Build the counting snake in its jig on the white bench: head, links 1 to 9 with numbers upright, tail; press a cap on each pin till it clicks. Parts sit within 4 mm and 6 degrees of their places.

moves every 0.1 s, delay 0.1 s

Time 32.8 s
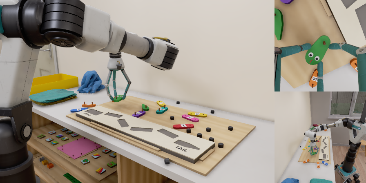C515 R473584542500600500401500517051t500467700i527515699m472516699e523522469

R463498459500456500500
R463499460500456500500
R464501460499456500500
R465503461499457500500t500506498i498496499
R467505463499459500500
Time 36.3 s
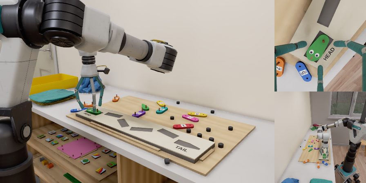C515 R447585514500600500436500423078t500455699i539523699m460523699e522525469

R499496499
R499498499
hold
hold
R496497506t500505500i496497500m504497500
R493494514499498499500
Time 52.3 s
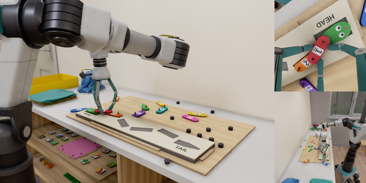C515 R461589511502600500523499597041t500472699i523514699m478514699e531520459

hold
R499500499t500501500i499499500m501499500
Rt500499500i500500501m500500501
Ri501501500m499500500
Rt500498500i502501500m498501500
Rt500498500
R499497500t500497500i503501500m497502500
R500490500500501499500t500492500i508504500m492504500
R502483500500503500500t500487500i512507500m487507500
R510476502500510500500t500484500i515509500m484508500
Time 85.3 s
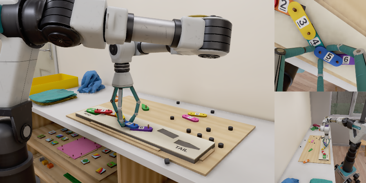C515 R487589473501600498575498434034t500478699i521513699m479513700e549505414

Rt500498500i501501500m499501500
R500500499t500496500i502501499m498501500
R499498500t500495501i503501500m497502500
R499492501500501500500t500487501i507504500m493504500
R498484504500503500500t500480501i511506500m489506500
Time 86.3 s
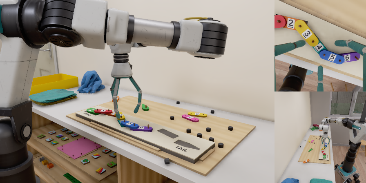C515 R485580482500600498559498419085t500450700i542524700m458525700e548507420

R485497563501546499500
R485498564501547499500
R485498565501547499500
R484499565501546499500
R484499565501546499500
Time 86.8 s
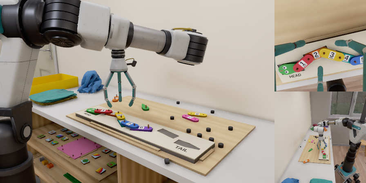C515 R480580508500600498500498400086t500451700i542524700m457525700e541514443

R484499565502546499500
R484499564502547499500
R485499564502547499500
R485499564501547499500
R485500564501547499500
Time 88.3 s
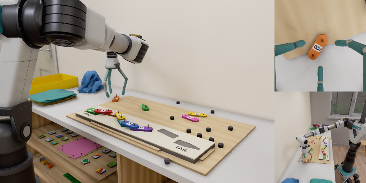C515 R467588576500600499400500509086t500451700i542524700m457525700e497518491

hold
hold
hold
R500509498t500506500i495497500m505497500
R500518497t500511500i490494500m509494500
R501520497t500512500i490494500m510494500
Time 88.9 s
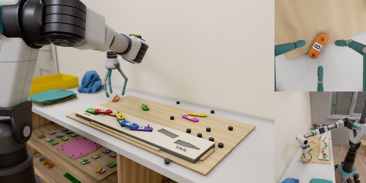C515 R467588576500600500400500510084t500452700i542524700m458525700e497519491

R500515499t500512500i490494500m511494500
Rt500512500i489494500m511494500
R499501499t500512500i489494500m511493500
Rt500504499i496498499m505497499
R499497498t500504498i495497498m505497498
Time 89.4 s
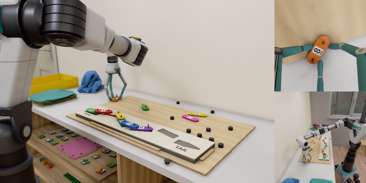C515 R468594576500600500400500510044t500472700i525514700m475515700e496521491

R500491497t500506498i494496498m507496498
R501483494500499500500m506496499
R507472484500497500500
R513465471500495500500
R522470454500492500500i496496499
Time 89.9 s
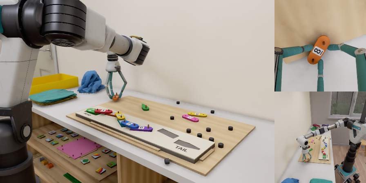C515 R469591574500600500400500509041t500473699i523514699m477514700e499520490

R529480440500490500500
R533491431500489500500
R534496428499488500500
R534498427499487501500
R534498427499487500500
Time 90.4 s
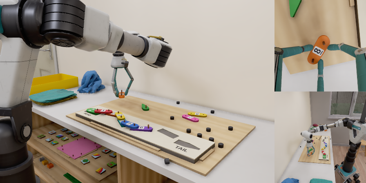C515 R479583553500600502400500496041t500473699i523514699m477514700e520521473

R535499426499487500500i496496499m504495498
R534498426499488500500
R534499427498488500500
R534498427499488500500
R534499427499487500500
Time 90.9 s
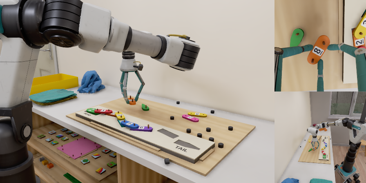C515 R493583523500600501402500479041t500473699i523514699m477514699e538519447

R535499427499487500500
R535499427499487500500
R534498427499488500500
R534499427499488500500
R534500427499488500500
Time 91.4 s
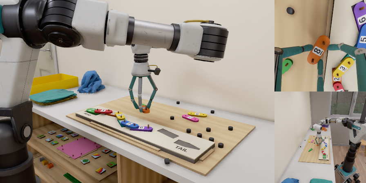C515 R506583494500600501407500462041t500473699i523514699m477513699e549507416

R534502427499487500500
R534504428499487500500e488435426
R533505431499488500500i497495499m503496499
R530505437500489500500
R523505450500492501500
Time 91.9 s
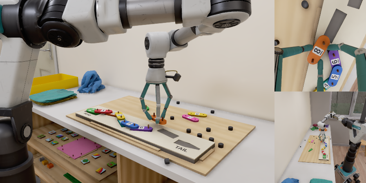C515 R520585465500600500416500446041t500473699i523513699m477513699e546482386

R516503464500494500500
R509501480
hold
hold
hold
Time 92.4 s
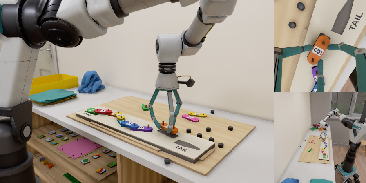C515 R526586451500600501420500440041t500473699i523513699m477514699e541470374

hold
hold
R497500501500501500500
R496502502
R496504502
R497507501
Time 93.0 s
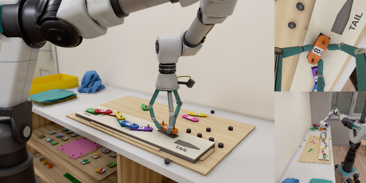C515 R526587451500600500420500440041t500473699i523513699m477514699e541471374

R498508500
R498509499
R498507499
R498505500
hold
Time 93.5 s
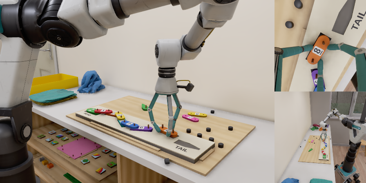C515 R526590451500600500420500440041t500473699i523513699m477514699e542472376

R499501500
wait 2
R499499500500501500500
R499498500
R499499500
R499500499
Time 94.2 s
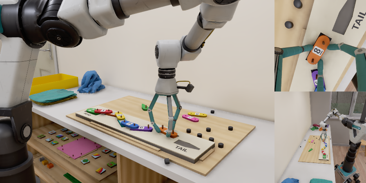C515 R526591452500600500419500441041t500473699i523513699m477514699e542473376

R499500499
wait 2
Rt500503500i498498500m501498500
R499501499t500499500i500500501m501500500
Ri501501500m499501500
Rt500498500i502501500m498501500
R499500499t500498500i503501500m497501500
R499498500t500497500i504502500m497502500
R500492501t500490500i510505500m490505500
R501484504t500483500i515509500m484509500
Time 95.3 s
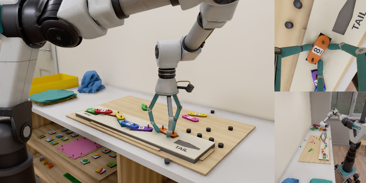C515 R526591452500600500419500441048t500469699i526515699m474515699e542472376

R507474512t500483500i515509500m484509500
R514469522t500490500
R524475536m496502500
R531485547
R536493554i500500501
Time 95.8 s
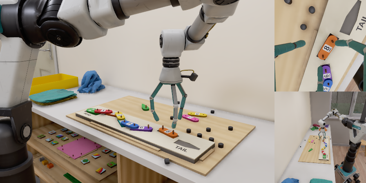C515 R532582459500600500419500441086t500451699i543524699m457525699e542473377

R538497557
R538499557
R538501557
R536508555
R533515550500501499500
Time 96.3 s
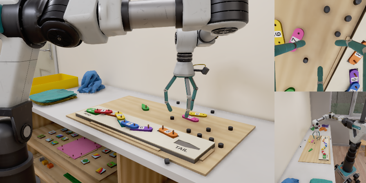C515 R548581481499600500419499441086t500451699i543524700m457525699e548488392

R526519539
R518518528
R509512515
hold
hold
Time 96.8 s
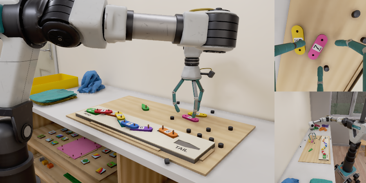C515 R557588495499600499419499442086t500451699i543524700m457524699e550501407

hold
hold
R499511500t500506501i495497500m505497501
R498521500501499500500t500511501i490495500m510494501
R498523500t500512500i489494500m510494500
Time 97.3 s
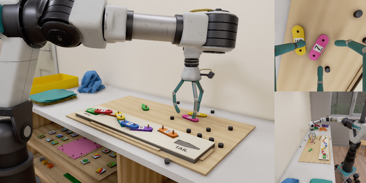C515 R557590495500600500419500442079t500454700i540523700m460523700e550501407

R498515500t500512500i489494500m511494500
Rt500513500i489494500m511494500
R498500499t500512500i489494500m511494500
R498500500t500506500m505497500
R498499501t500502499i497499499
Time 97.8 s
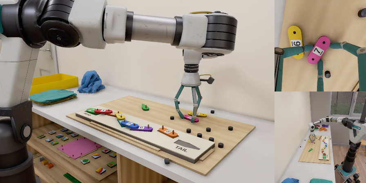C515 R557595495500600500419500441046t500474700i529517700m476515700e549503408

Rt500503499i497498499m504497499
R498498500t500505499m505496499
R497491498i496498499m504495499
R494483496500498499500m503495499
R486469487500494499500
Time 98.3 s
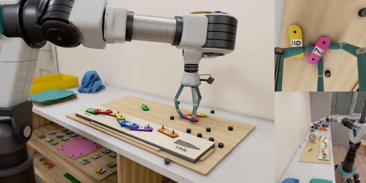C515 R557594495500600500419500441044t500474700i527516699m477514700e549503408

R475460477500488500500
R461462463500481500500
R450472452500475501500i498497500
R443484445500471501500e494461458
R440492443500470501500e492463457
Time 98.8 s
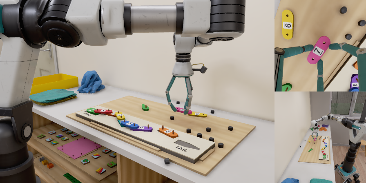C515 R544582484501600501434501425044t500474700i527516700m476514700e549493398

R439496443500470501500
R440498444500471501500
R448501451499474501500
R458504460499479501500
R473505474499486501500
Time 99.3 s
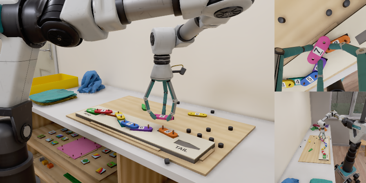C515 R522581463500600501468501405044t500474700i527516700m476514700e545479383

R484506485
hold
Ri499498500
hold
hold
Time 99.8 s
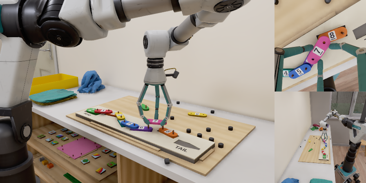C515 R516583458499600500477500403044t500474700i527516700m476514700e544476380

R499500500499498500500
R499501500499496500500
R499503500
R499504500
R499505499
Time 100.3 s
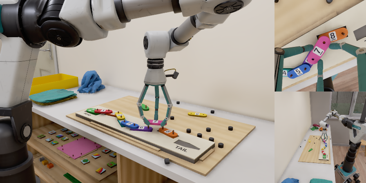C515 R516584458499600499480499402044t500474700i528516700m476514700e545477381

R499506499
R499507499
R499508499
R499509500
R498509500
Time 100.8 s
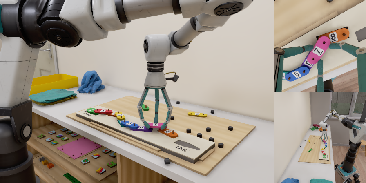C515 R516587458499600499480499402044t500474700i528516700m476514700e545478382

R498506500
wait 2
R499500499t500503499m503497499
R499501499t500501500i500499500m501499500
Rt500499500i501500500m499500500
Rt500499500i502501500m499501500
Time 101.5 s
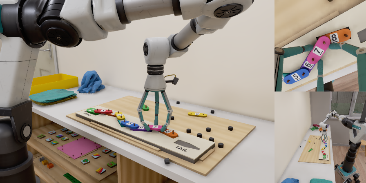C515 R516589458499600499480499402045t500473700i527516700m476514700e545479383

R499500500t500498500m498501500
R499498500t500498500i503502501m498501500
R499493499t500493500i507504501m495503500
R499486499t500489500i513507501m491505500
R498481499i509505500
R498479500i502501499
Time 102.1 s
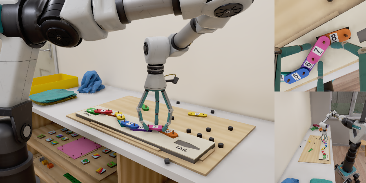C515 R516588458499600499480499402060t500465700i534520700m470518700e545478383

R498484500i497498499
Ri496498500
hold
hold
hold
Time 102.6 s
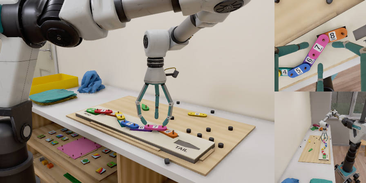C515 R516582458499600499480499402067t500460700i535520700m466520700e544476381

R498494504500504500500t500504500i497498500m503498500
R498490510500509500500t500509500i493495500m508495500
R497489522500520500500t500513500i489494500m511494500
R496492533500530500500t500513500i489494500m511493500
R494495544500539500500t500513500i489494500m511493500
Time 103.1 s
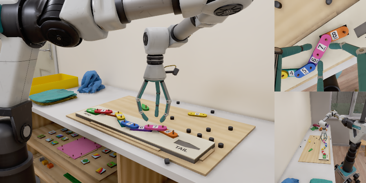C515 R516580462499600500468499405046t500472700i526515700m474515700e545478382

R493497550500544499500t500503499i498498499m503498499
R493498553500546499500t500504499i495497499m505497499
R493499553500547499500t500503500i497498500
R493499554500548499500m504498500
R493499553500548499500t500499500i500501500m500501500
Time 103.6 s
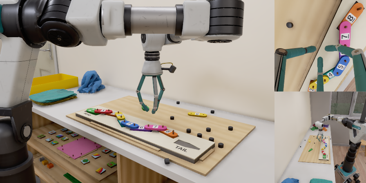C515 R515579482499600500420499440025t500482700i517510699m484509699e549494399

R493499554500548499500t500503499i496498499m504498499
R493498554501548499500t500501500i498499500m501499500
R492498553501548499500t500503499i497498499m503498499e490526550
R493499553501548499500t500502500i498498500
R493502553500548499500t500499500i500500501m500500501
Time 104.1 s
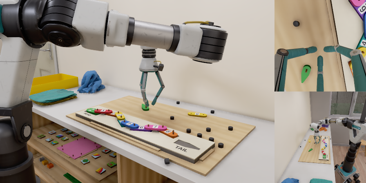C515 R513579504499600500400499502019t500484699i514508699m486508698e548509420

R493506553500548499500i501500501m499501501
R493512551500546499500
R494517546501542499500
R495517536501534499500
R496514525501524499500
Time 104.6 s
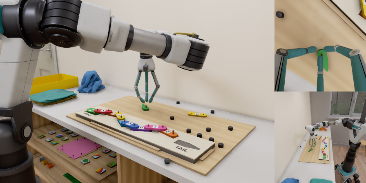C515 R511584525500600499420500560020t500483699i514508700m486508699e541518440

R497508514501514500500
hold
hold
hold
hold
R499508499t500504500i495497500m504498500
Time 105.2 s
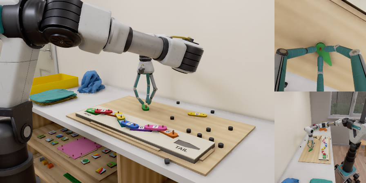C515 R511587530500600500431500573021t500483699i514508700m486508699e539521445

R499515500
R499517500t500504500i495497499m504498500
R499512500t500504500i495497499m504497500
Rt500504500i495498500
Rt500504500m504498500
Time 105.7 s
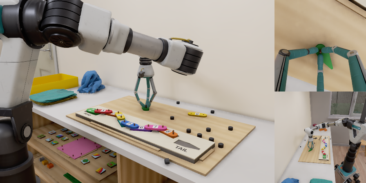C515 R511592530500600500431500573009t500488699i508505699m491506699e538522445

Rt500504500i496498500m504498500
R499497499t500501500i499499500m501499500
R499491498500499499500t500504498i494496497m506496497
R499482496500497500500t500506497i491495496m509495496
R501469490501490500500m508495496
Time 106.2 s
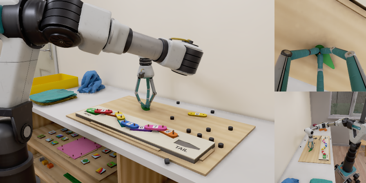C515 R511591530500600500431500572002t500491699i505503699m493504699e538522445

R504460482500481500500t500507498m508495497
R507461473500470500500i492495497
R509469465500462500500
R509481460500456500500
R510490457500454500500
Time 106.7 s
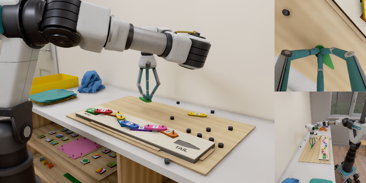C515 R513578521500600501411500546001t500492699i504503699m494504699e542516439

R510496457500453500500t500504499i495496498m505496498
R511498457499452500500
R511498457499452500500
R511499456499452500500
R511499457500452500500
